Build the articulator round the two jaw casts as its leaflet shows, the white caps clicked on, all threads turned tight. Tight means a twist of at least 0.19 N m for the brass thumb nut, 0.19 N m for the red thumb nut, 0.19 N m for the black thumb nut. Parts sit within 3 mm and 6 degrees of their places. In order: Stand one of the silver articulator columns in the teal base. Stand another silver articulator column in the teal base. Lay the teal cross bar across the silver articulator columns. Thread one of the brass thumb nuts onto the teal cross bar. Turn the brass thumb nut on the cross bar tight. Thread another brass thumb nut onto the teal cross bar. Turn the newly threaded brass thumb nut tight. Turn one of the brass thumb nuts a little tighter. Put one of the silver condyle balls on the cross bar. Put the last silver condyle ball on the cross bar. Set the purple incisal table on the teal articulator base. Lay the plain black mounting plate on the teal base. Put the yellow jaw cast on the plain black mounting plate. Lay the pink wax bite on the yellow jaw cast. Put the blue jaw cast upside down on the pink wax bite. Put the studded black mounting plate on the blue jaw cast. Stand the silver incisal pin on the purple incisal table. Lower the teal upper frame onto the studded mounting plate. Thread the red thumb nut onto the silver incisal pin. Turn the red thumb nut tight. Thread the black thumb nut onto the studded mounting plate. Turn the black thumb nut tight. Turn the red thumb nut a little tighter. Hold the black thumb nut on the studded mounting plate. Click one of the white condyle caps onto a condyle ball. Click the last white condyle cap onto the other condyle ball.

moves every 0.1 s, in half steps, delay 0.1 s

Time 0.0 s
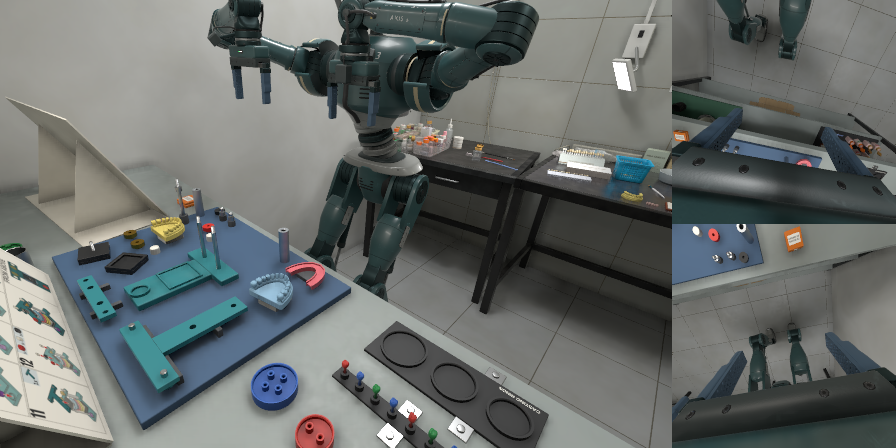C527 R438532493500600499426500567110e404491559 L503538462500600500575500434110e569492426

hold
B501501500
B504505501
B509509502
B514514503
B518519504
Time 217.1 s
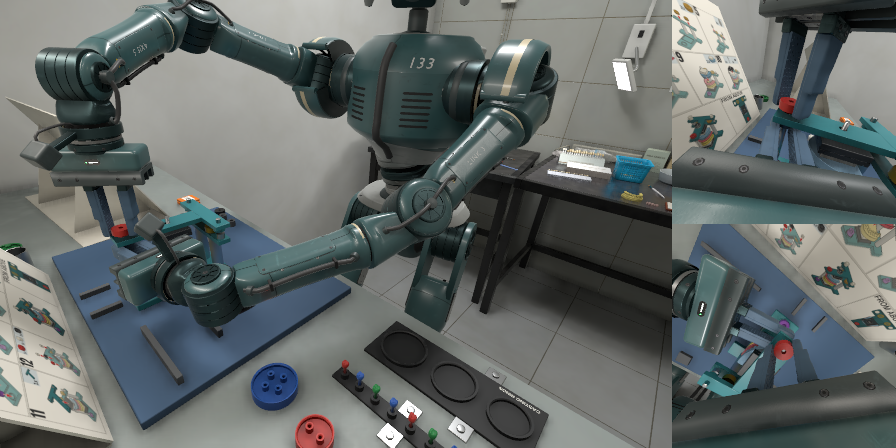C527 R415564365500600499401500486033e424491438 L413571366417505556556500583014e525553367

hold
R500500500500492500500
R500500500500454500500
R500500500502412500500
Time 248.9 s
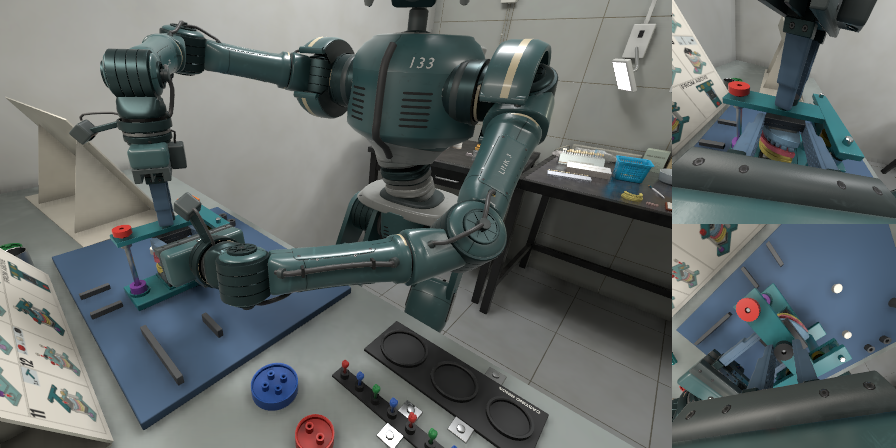C527 R427564377500600499483501599024e414502451 L429570374429517568569500572051e541557356

R500500500500624500500
R500500500500624500500
R500500500500624500500e504486500
R500500500500622500500
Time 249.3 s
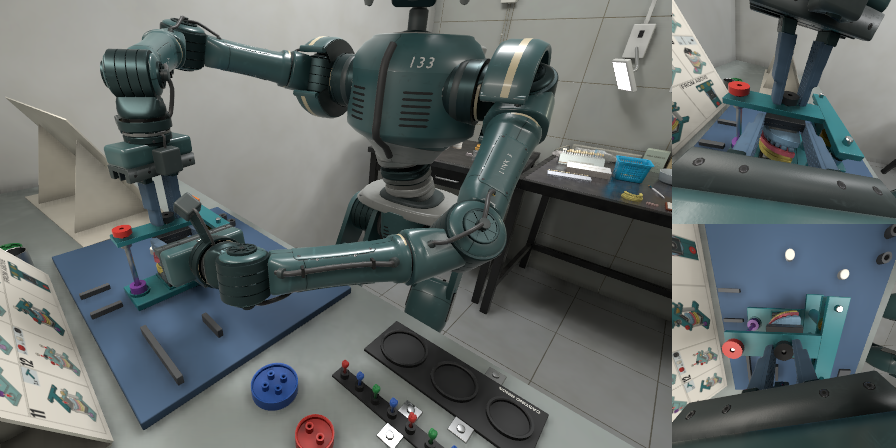C527 R427564377500600499566500575024e414500451 L429570374429517568569500572051e541557356

R500500500502622500500
R500500500502622500500
R500500500500622500500e506484497
R500500500500624500500
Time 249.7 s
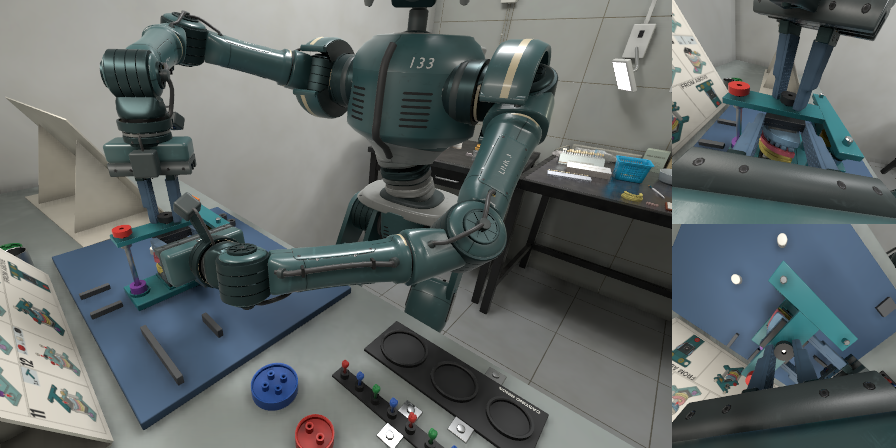C527 R427564377500600500600500497024e415497450 L429570374429517568569500572051e541558356

R500500500500624500500
R500500500500624500500
R500500500500624500500e506482497
R500500500500622500500
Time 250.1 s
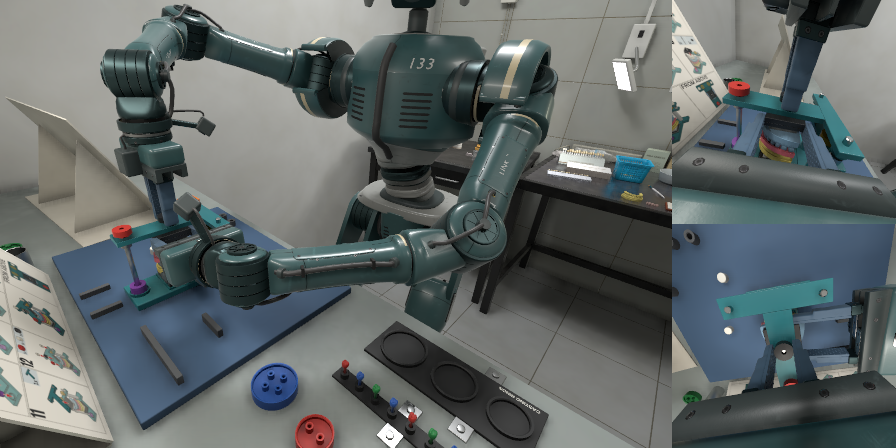C527 R427564377500600499560499420024e416494450 L429570374429517568569500572051e541557356

R500500500500622500500
R500500500500624500500
R500500500500622500500e510482495
R500500500500622500500
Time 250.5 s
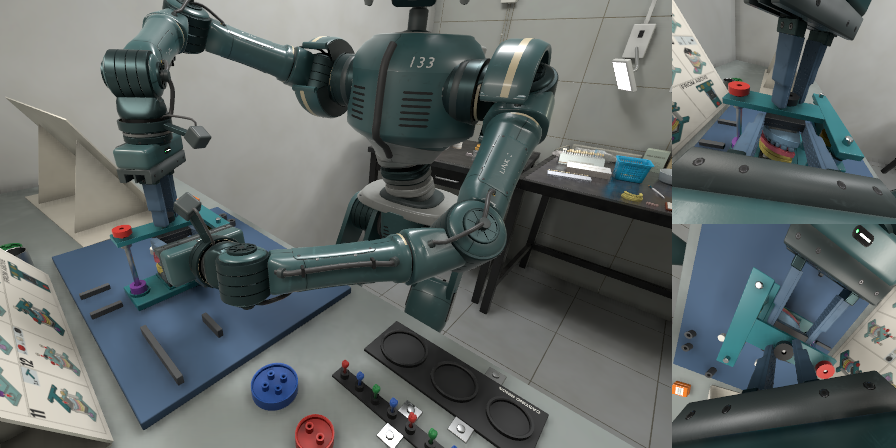C527 R427564377500600499475499403024e418491449 L429570374429517568569501572051e541557356

R500500500500624500500
R500500500500616500500e511478495
R500500500500574500500
hold
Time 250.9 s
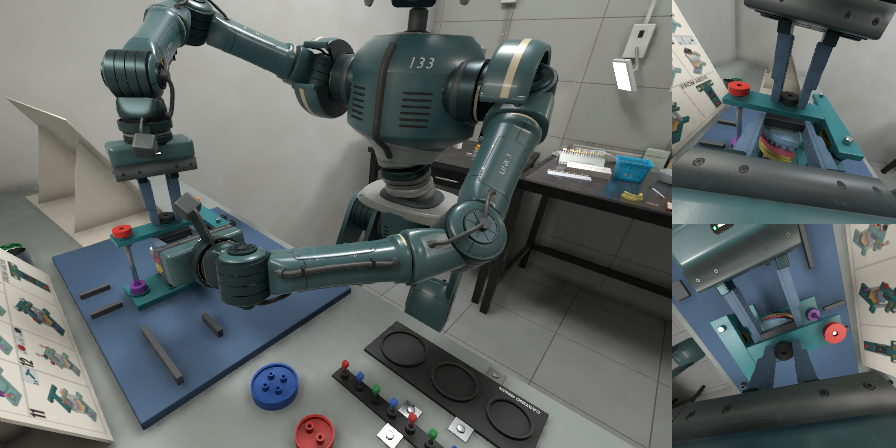C527 R427564377500600499412500453024e420487448 L429570374429517568569501572051e541557357

R500500500500504500500
hold
R500500500500500500510
hold
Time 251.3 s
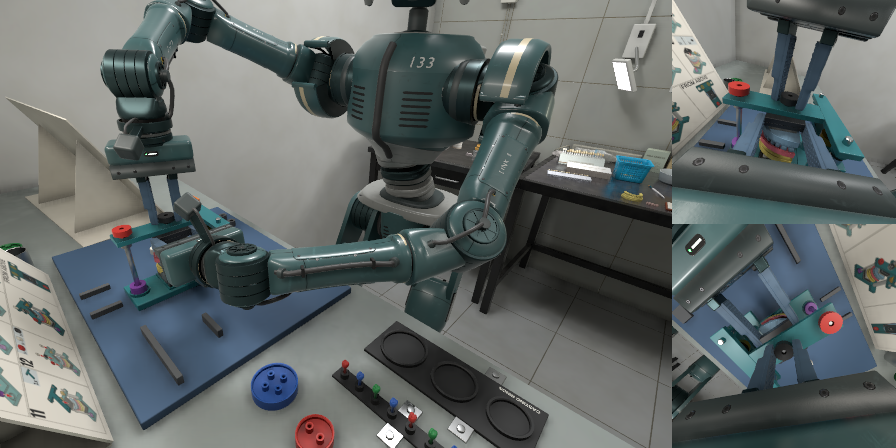C527 R427564377500600499409500458025e420487448 L429570374429517568569501572051e541557357

hold
hold
R500500500500492500500
R500500500500454500500
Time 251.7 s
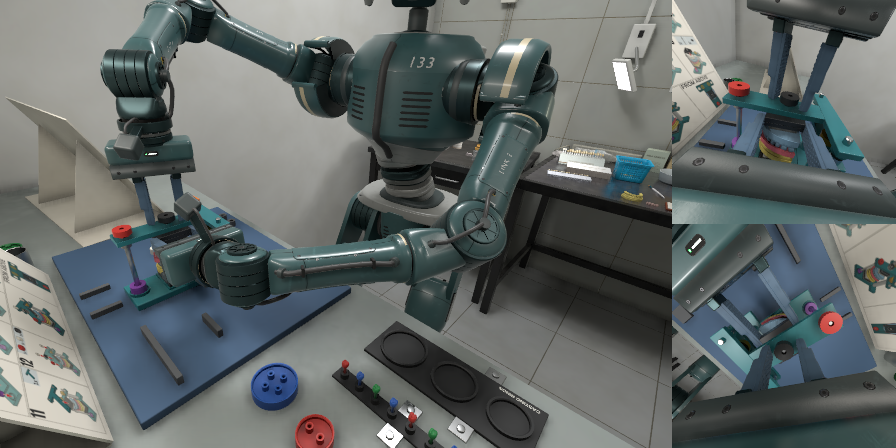C527 R427564377500600499410500457034e420487448 L429570374429517568569501572051e541557356

R500500500500412500500
R500500500500392500500
R500500500500388500500
R500500500500386500500
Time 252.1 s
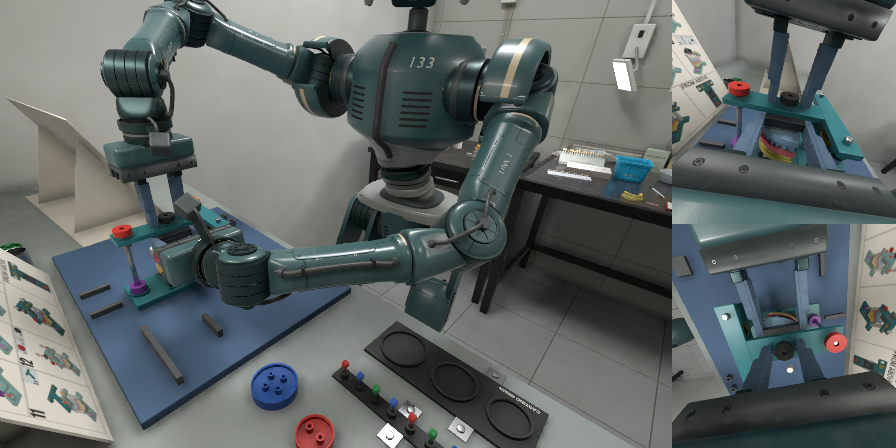C527 R427564377500600499451500413034e418491449 L429570374429517568569501572051e541557356

R500500500500386500500
R500500500500386500500e494512505
R500500500500386500500
R500500500500386500500
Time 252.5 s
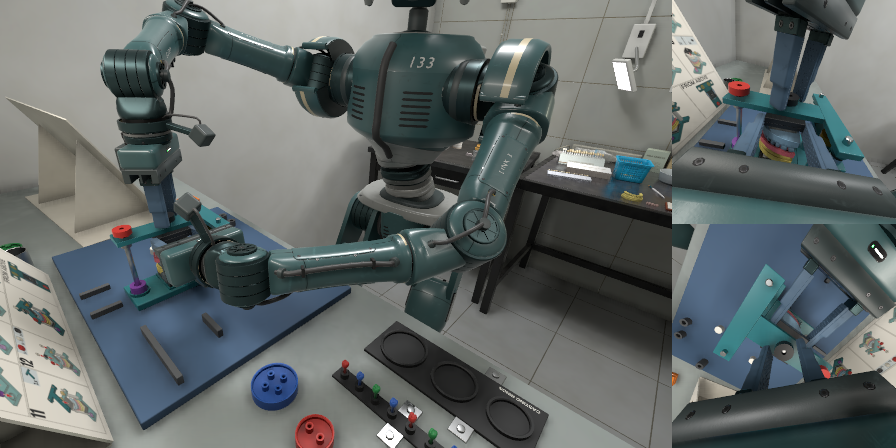C527 R427564377500600500532500405034e417494450 L429570374429517568569501572051e541557356

R500500500500386500500
R500500500500386500500
R502502500500386498500e496508504
R500500500500386500500
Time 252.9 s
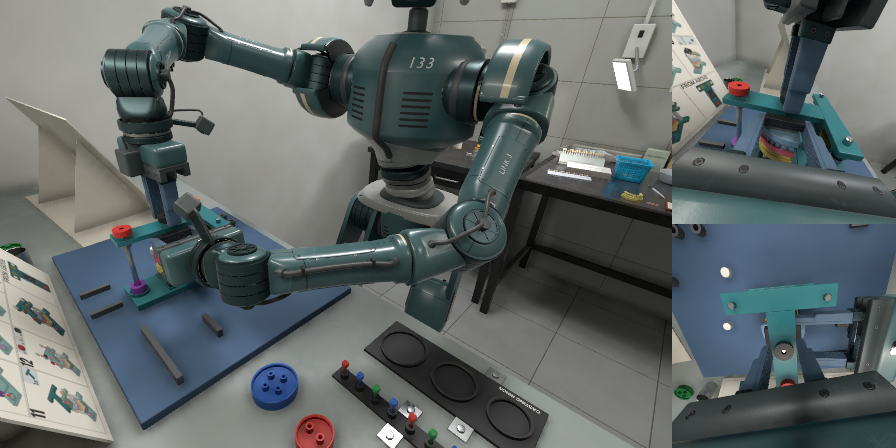C527 R427564377500600500591500459034e415497450 L429570374429517568569501572051e541557356

R500498500498386500500
R500500500500386500500
R500502500500386500500
R500500500500386500500
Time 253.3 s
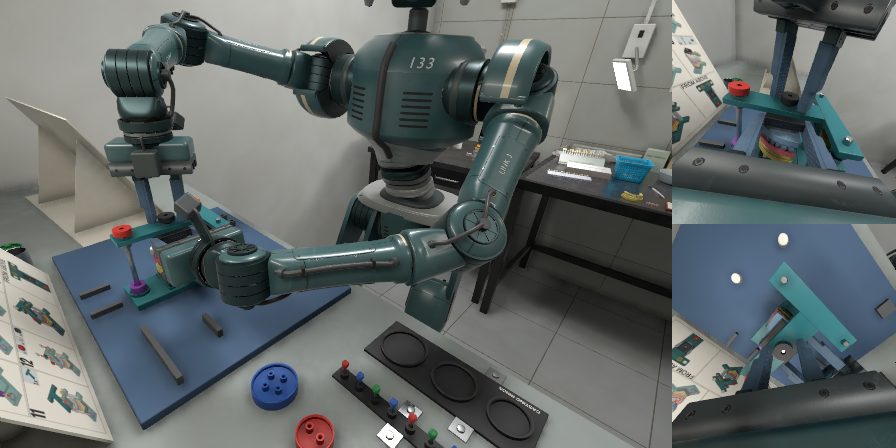C527 R427564377500600499592500540034e415500451 L429570374429517568569501572051e541557356

R500500500500386500500e498508500
R500500500500386500500
R500500500500386500500
R500500500500386500500
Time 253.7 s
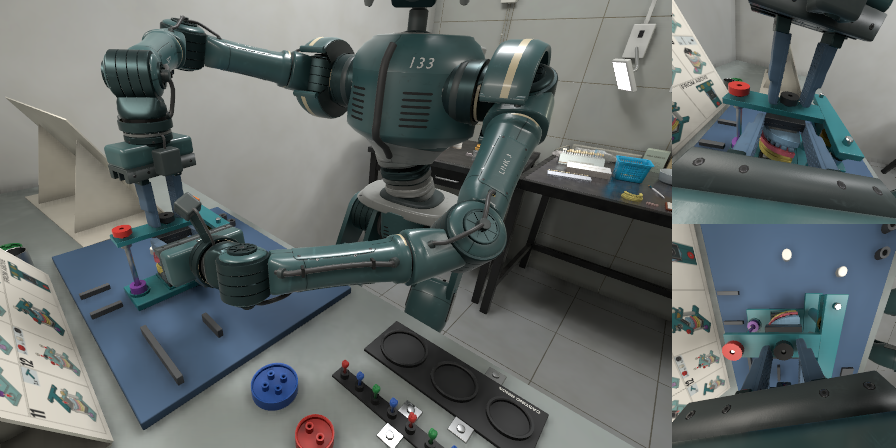C527 R427564377500600499533501594034e414502451 L429570374429517568569501572051e541558356

R500500500500386500500e498506502
R500500500500386500500
R500500500500386500500
R500502500500386500500
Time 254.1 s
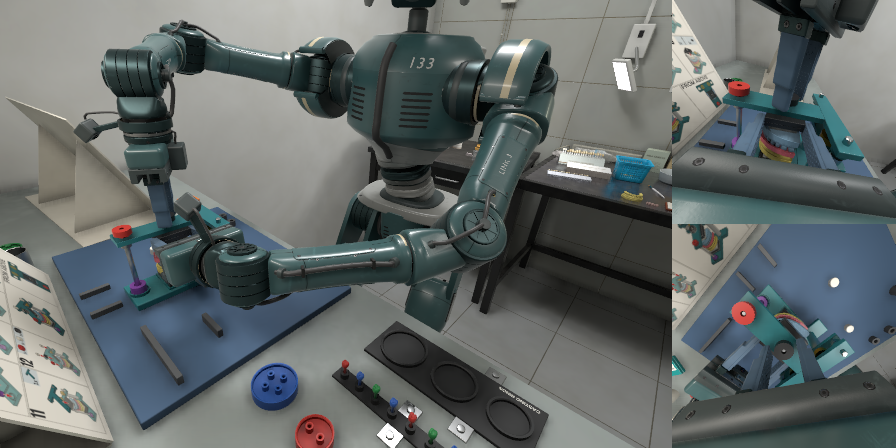C527 R427564377500600499453501588034e414504451 L429570374429517568569501572051e541558356

R500500500500386500500e500504498
R500500500500386500500
R502500500500392500500
R500500500500432500500
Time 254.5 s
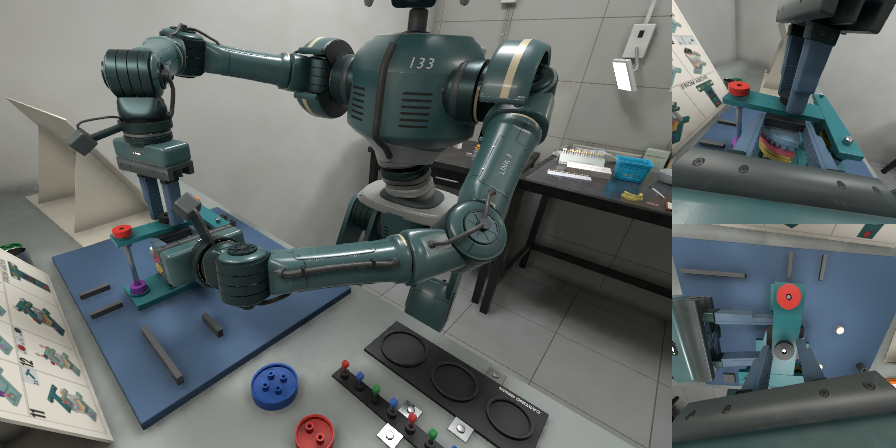C527 R427564377500600499403500525034e413505451 L429570374429517568569501572051e541558356

R500500500500474500500
hold
hold
R500500500500500500466
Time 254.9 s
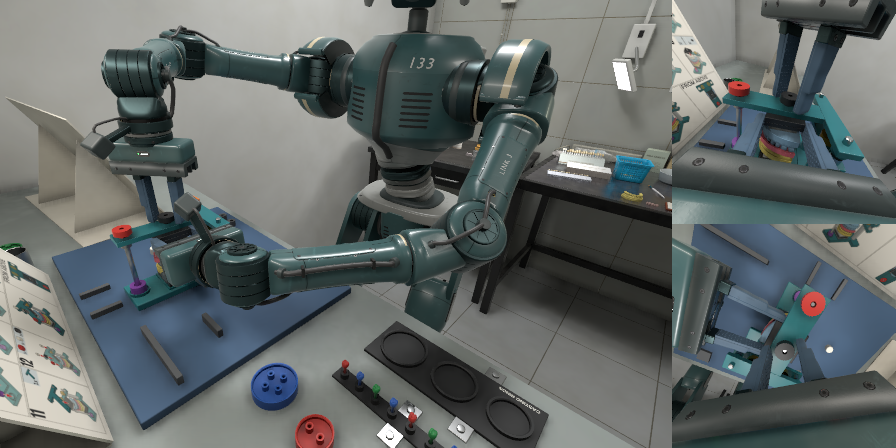C527 R427564377500600499400500505034e413506451 L429570374429517568569501572051e541558356

hold
hold
hold
R502500500500508500500
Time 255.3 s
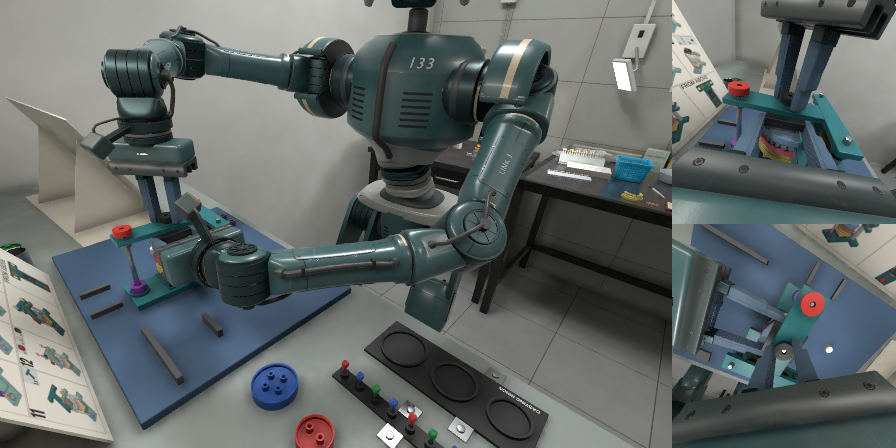C527 R427564377500600499400500505025e413506451 L429570374429517568570501572051e541558356

R502500500500546500500
R500500500500588500500e502490500
R500500500500608498500
R500500500500614498500
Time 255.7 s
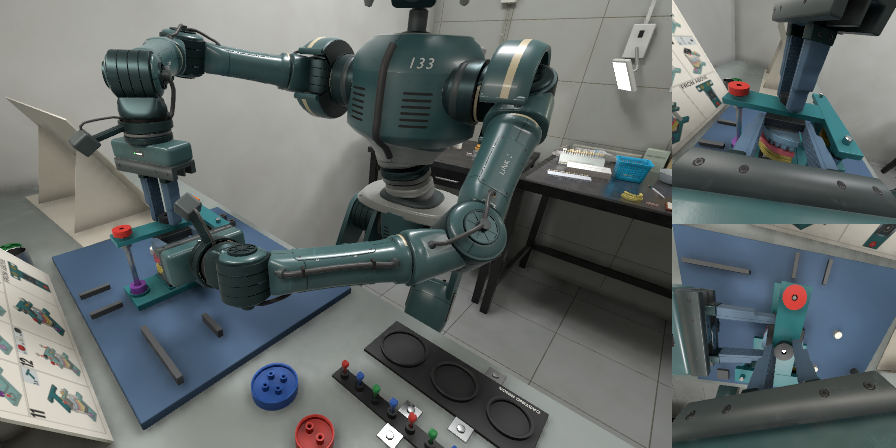C527 R427564377500600499416500554025e413504451 L429570374429517569570501572051e541558356

R500500500500614500500
R502500500500614500500e502488500
R502500500500614500500
R502500500500614500500
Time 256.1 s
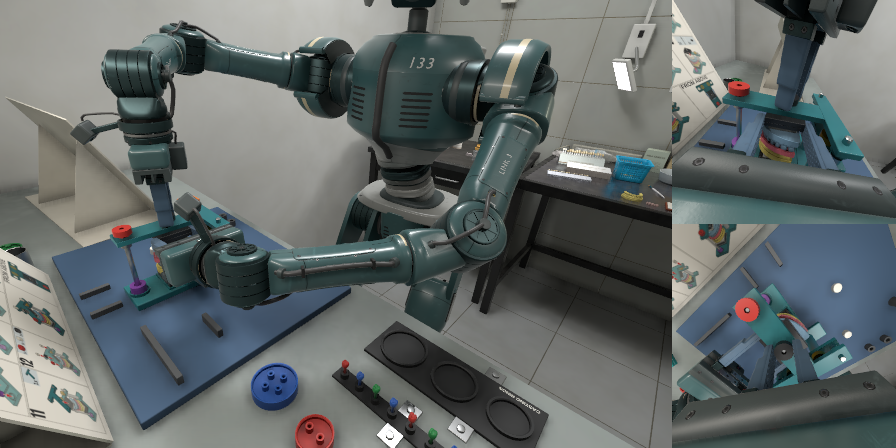C527 R427564377500600499483501598025e414502451 L429570374429517569570501572051e541557356

R500500500500614498500
R500500500500614498500e504486498
R500500500500614500500
R502500500500614500500
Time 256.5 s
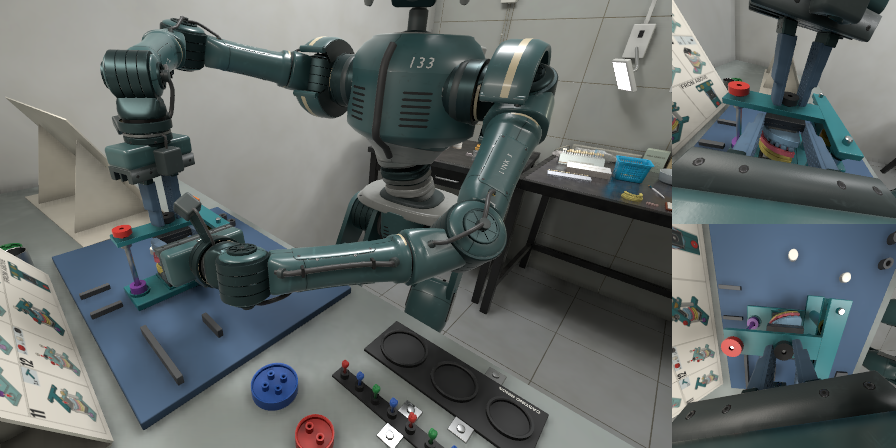C527 R427564377500600499561501579025e414500451 L429570374429517569570501572051e541557356

R500500500500614500500
R500500500500614500500
R500500500500614500500
R502500500500614500500e506484497
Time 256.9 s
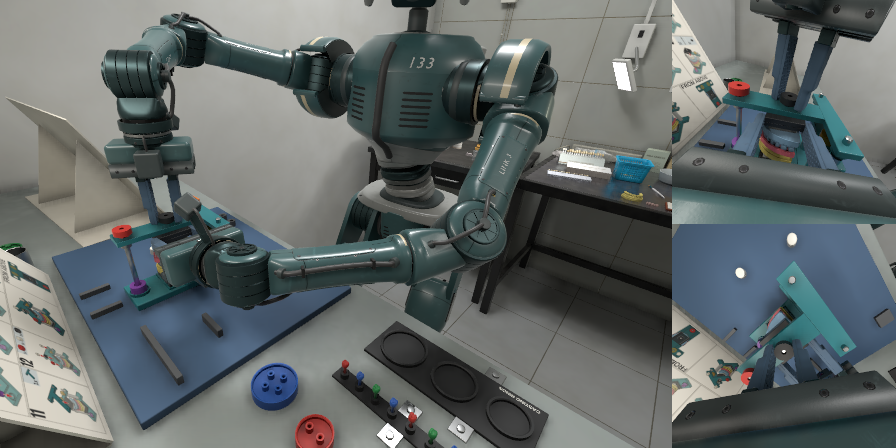C527 R427564377500600499600500509025e415499451 L429570374429517568570501572051e541557356

R500500500500614500500
R500500500500614498500
R500500500500614498500
R500500500500614500500e506482499
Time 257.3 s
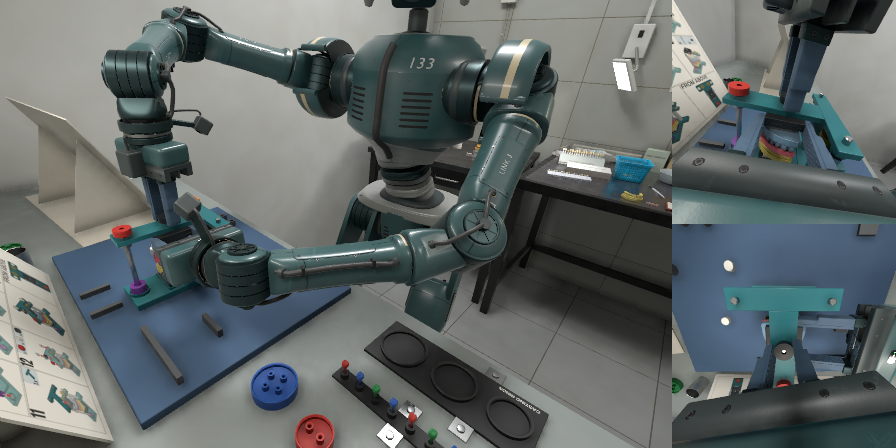C527 R427564377500600499574499433025e416496450 L429570374429517568570500572051e541557356

R502500500500614500500
R502500500500612500500
R500500500500614498500
R500500500500614498500
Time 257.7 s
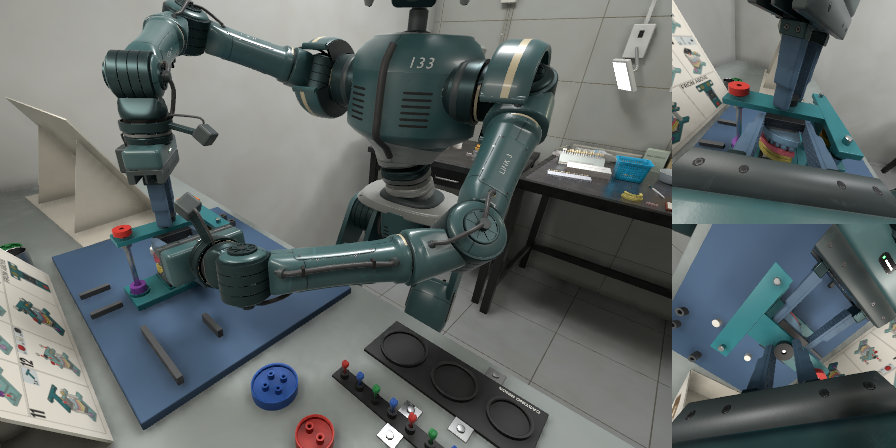C527 R427564377500600499501499400025e417493450 L429570374429517569570501572051e541557356

R500500500500614500500e510480497
R500500500500614500500
R502500500500614500500
R500500500500606500500
